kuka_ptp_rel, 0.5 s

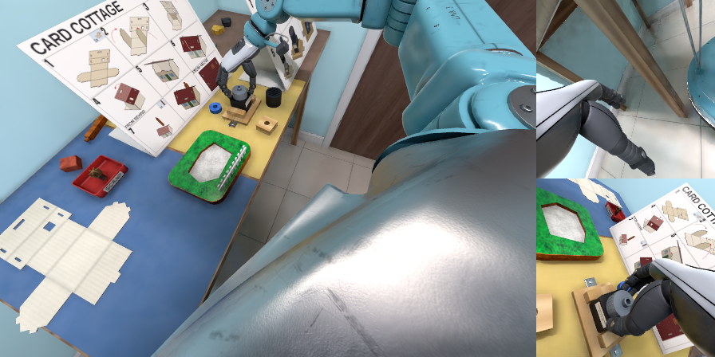R joints 104 62 -101 82 120 -52 -49, 579 -327 855, 0 0 -100, 53 85 1, 51, tips 15 14 124, 22 79 125, 4 80 125. L joints -38 56 -35 95 -96 -25 133, 108 347 507, 0 0 -100, -94 34 0, 96, tips 15 12 123, 21 -106 124, 4 -106 125. Torso joints 203. Base. Camera 160 -44 1236, 34 -32 -89, -69 -72 0

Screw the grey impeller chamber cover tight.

R: PTP_REL {A1 0.07, A2 -0.07, A3 -0.06, A4 0.05, A5 -0.04, A6 0.03, A7 0.14}
R: GRIP(41.0)
R: SET_thumb({thumb_x -0.1, thumb_y 6.1, thumb_z 0.0})
R: SET_index({index_x 0.0, index_y -4.9, index_z 0.0})
R: SET_middle({middle_x 0.0, middle_y -5.2, middle_z 0.0})
